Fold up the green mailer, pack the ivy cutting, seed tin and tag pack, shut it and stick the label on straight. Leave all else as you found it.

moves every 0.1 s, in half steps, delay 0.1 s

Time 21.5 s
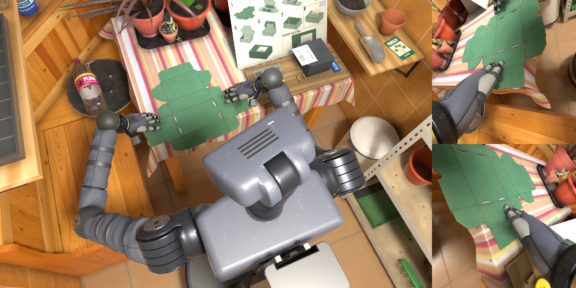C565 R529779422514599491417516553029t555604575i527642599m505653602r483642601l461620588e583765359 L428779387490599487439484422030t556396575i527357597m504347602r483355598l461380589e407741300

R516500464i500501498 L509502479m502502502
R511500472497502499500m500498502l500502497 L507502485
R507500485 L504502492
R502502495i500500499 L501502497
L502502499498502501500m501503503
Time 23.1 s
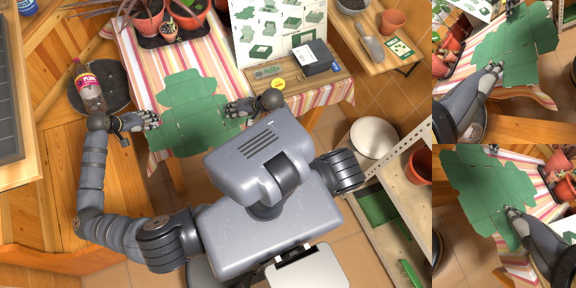C565 R526775400513599489424517562029t555604575i527643598m505653603r483642601l461620589e583770347 L424780391501600498430499429029t556396575i527357597m504347603r483355598l461380589e407742299

R459500413499516498500m500500499e505506479 L475522541519512482500
R459500413498516501500e498506477 L475522541521514482500
R461502419498514501500m500500501e499504485 L480526537519514482500
R472514442498508501500e506502487 L487522528515510484500
R487526471 L495518521512504487500
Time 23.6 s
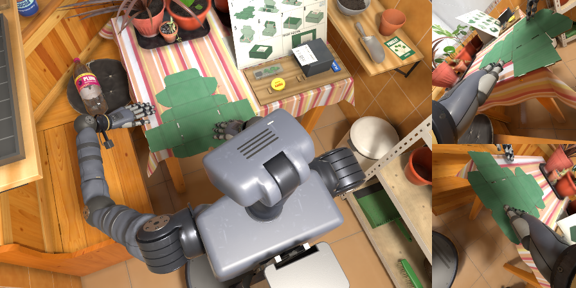C565 R515775376512599488433517572030t555604575i527643598m505654601r483642601l461620589e584772340 L419786403520597515424524440029t556396575i527357597m504347602r483355598l461380589e413743309

R495526487 L502518516511502489500
R499518496 L505520513508504488500
R500514500m500497503 L503520514508504488500
R500514500 L504520516510502488500
Rm500498502 L503520514508502488500
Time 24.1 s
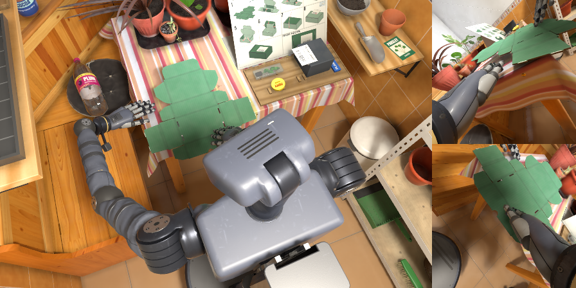C565 R514781374511599487434517573029t555604575i527643598m504654602r483642601l461620589e586772336 L420791408532592523426539445029t556396575i527357597m504347602r483355598l461380589e417743317

Rm500501499 L504516511509502490500
Rm500501498 L503508507506502493500
Rm500501498 L501504504
hold
hold
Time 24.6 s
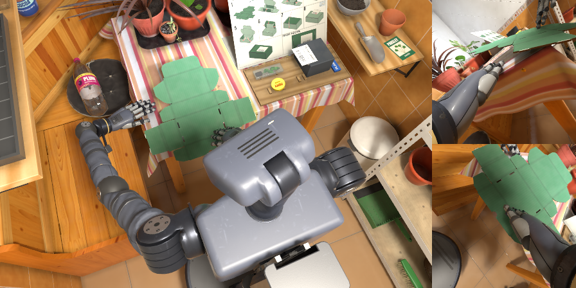C565 R514781374511599487433517573029t555604575i527643598m504653602r483643601l461620588e587772336 L421794410538588527428547449029t556396575i527357597m504347602r483355598l461380589e421740324

Rm500500499
Rm500499500
Rm500501499
Rm500503498
R500502500
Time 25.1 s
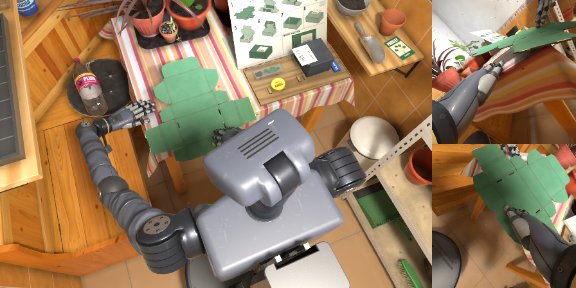C565 R514781374511599487433517573029t555604575i527643598m504653601r483643601l461621588e587772336 L421794410538588527428547449029t556396575i527357597m504347602r483355598l461380589e421741323

Rm500499501
R498502501
Rm500498502
hold
Rm500498502
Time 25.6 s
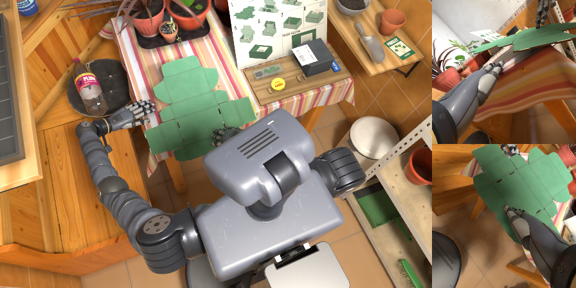C565 R514781374511599487433517573030t555604575i527643598m504654601r483643601l461621588e587772336 L421794410538588527428547449029t556396575i527357597m504347602r483355598l461380589e421741323

Ri500502497m500498503 L514500508500502500500
Rm500498503 L540500521500504500500
L559502533502504499500
Ri500502498 L566502535502504499500
Rl499502497 L565500536500506500500
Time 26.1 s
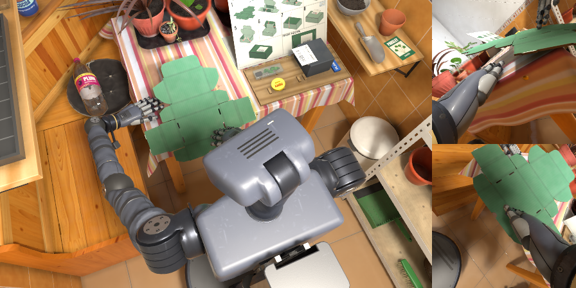C565 R514781374511599487433517573029t555604575i527642599m504653602r483643601l461621588e587772336 L430794415539588527427547451029t556396575i527357597m504347602r483355598l461380589e424741326

Ri500502497 L565502536499506498500
Ri500502497 L562502534501504497500
Ri500500499 L559502533502504499500
R501498497i500499501m500499500 L546500525
R504490494499498498500 L524500512500502500500
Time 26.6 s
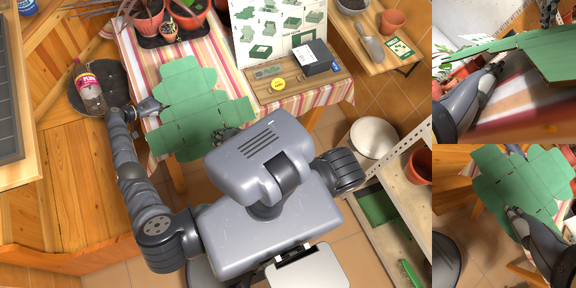C565 R514781374511599487433517573030t555604575i527644596m504653603r483643601l460621588e587772336 L448794425541587525425548455029t556396575i527357597m504347602r483355598l461380589e433740335

R504478494 L508500504
R501462497m500498502
R483458506500504500500m500501500e467496538
R452470520503512501500e456488559
R430484529503518503500e449482568
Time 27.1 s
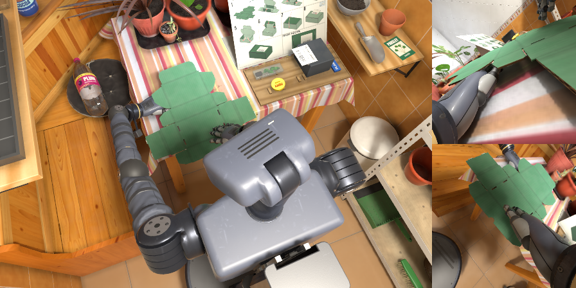C565 R512774374511599487435517574029t555604575i527643597m504653603r483643601l460621588e583771341 L449795425541588525425548455029t556396575i527357597m504347602r483355598l461380589e435739337

R424486531503520503500m500500499e447478569
R431496528503518501500e457474563
R441514526501512502500e476474556
R458528520e499478543
R483536511501502502500e514490520
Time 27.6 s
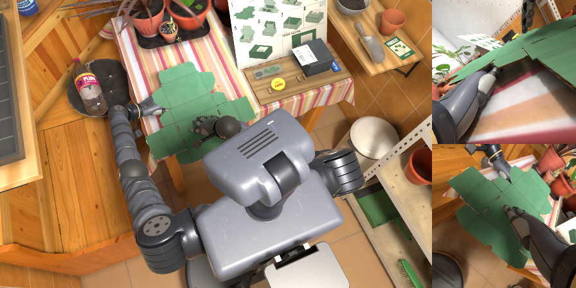C565 R493774382508599488446515583030t555604575i527643597m504653602r483643600l460621588e571765358 L449795425541587525425548455029t556396575i527357597m504347602r483355598l461380589e435739337

R498540501e523502498
R508540493m500501500
R510534492m500501500
R507526495m500498503
Rm500496506r499496504
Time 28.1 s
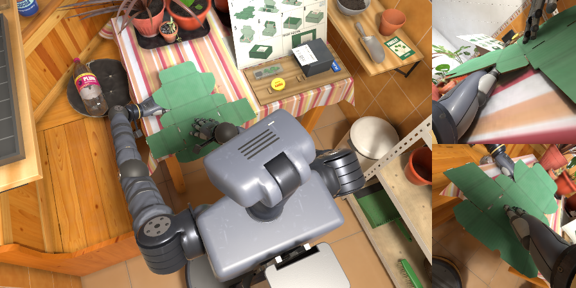C565 R492782382506599491446511583033t555604575i527644596m505659595r483646597l460621588e576765359 L449795425541588525425548455029t556396575i527357597m504347602r483355598l461380589e435739337

R504514499r499499500
Rm500494508r499496503
Ri500499501m500494508r499500499
Rm500493508r499500498
Rm500493508r499500498 L497496497498496501500
Rm500492509r499499498 L494490485499490503500
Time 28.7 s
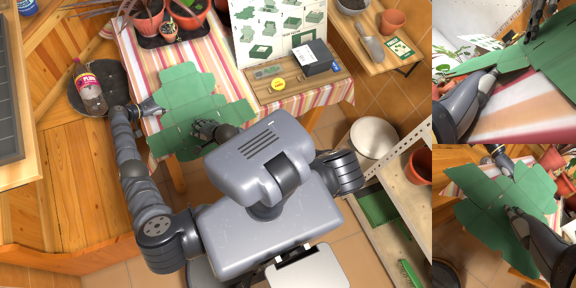C565 R492782382505600492446509584032t555604575i527644597m504658597r483645598l460621588e576765359 L449795425542587525425549455029t556396575i527357597m504347602r483355598l461380589e435739337

Rm500491510r498500497 L496486472497486503500e467558418
Rm500490511 L499482468497488503500e469542428
Rm499490511 L506478476499496503500
Rr501501500 L509476484499504503500t501500499
Rr501501501 L511478485499508503500t502500499
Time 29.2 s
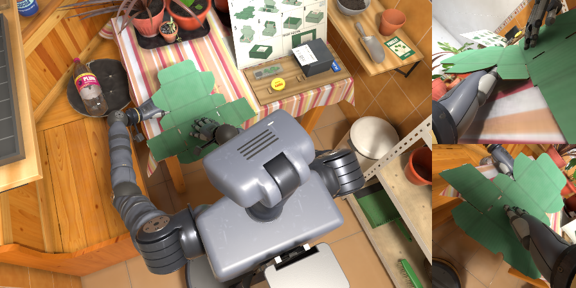C565 R492782382505600492446509583031t555604575i527643597m505656598r481645595l460621588e577765359 L449790420537589527428545447029t554396575i527357597m504347602r483355598l461380589e429749321

Rm498490511 L511480483499510503500t503500499
Rr501499503 L513482482497514503500t504500498
L515486482499516503500
Rm498490512 L516490479498516501500t505501497
Rm497489512r500500499 L515496477498514501500l500498497
